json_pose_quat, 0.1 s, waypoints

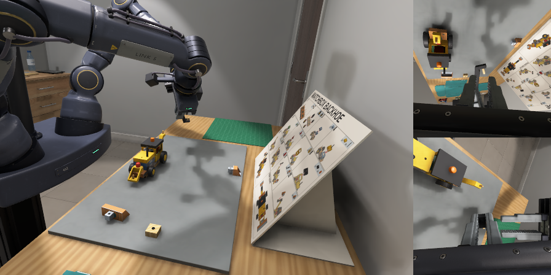R 471 59 179, -32 59 -74, -41 62 67, 12. L 469 126 186, 33 -63 -71, 94 25 23, 19. Base. Camera 686 -622 369, -17 92 -35, 98 21 7
{"right": {"position": [0.471, 0.059, 0.179], "rotation": [0.077, 0.258, -0.897, -0.351], "gripper": 0.012}, "left": {"position": [0.469, 0.126, 0.186], "rotation": [0.357, 0.597, 0.704, -0.141], "gripper": 0.019}, "base": [0.000, 0.000, 0.000]}

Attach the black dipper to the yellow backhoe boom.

{"right": {"position": [0.444, 0.080, 0.181], "rotation": [0.012, 0.451, -0.866, -0.215], "gripper": 0.009}, "left": {"position": [0.493, 0.206, 0.152], "rotation": [0.355, 0.600, 0.704, -0.138]}, "base": [0.000, -0.001, 0.000]}
